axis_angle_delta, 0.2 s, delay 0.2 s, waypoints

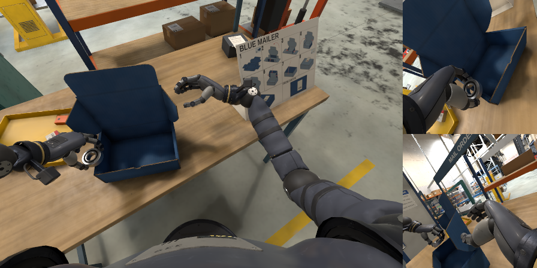R 533 18 1017, -38 91 -19, 83 42 36, 45, tips 15 17 124, 21 77 125, 4 77 125, -12 77 121, -27 80 109. L 379 313 936, 3 -2 -100, -90 44 -4, 51, tips 17 -18 126, 22 -84 126, 4 -83 127, -10 -40 67, -22 -39 59. Base. Head -5 57. Camera 119 -6 1428, 54 -5 -84, -9 -100 0

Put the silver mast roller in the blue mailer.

right position: 0.0 0.0 0.0; gripper: 4.5; thumb: 0.0 0.0 0.0; index: 0.0 0.1 0.0; middle: 0.0 0.0 0.0; ring: 0.0 0.0 0.0; little: 0.0 0.0 0.0
left position: 1.9 -5.0 -4.0; rotation: 0.09 0.22 -0.97 6.7; gripper: 3.6; thumb: 0.0 -1.5 -0.2; index: -0.1 0.9 0.0; middle: 0.1 0.6 -0.1; ring: 0.0 0.0 0.0; little: 0.1 0.1 0.1
base: 0.0 0.0 0.0
